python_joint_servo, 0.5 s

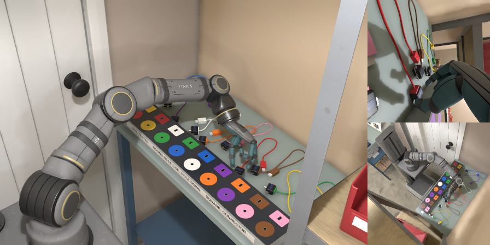R joints -29 68 -47 54 -12 81 63, 561 -83 891, -46 -34 -82, 38 -91 16, 20, tips 13 16 104, 13 62 105, 5 37 62. Torso joints 507. Base. Camera -155 -722 1838, 48 59 -65, 78 -62 1
arm.servo_j([-0.500, 1.189, -0.814, 0.940, -0.214, 1.406, 1.104])
arm.gripper.move(0.020)
arm.move_thumb(0.013, 0.016, 0.104)
arm.move_index(0.013, 0.062, 0.105)
arm.move_middle(0.005, 0.037, 0.062)
torso.move(0.507)
base.move(0.000, 0.000, 0.000)

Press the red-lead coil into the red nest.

arm.servo_j([-0.525, 1.244, -0.829, 0.944, -0.241, 1.394, 1.155])
arm.gripper.move(0.021)
arm.move_middle(0.005, 0.037, 0.063)
base.move(0.000, 0.000, 0.001)
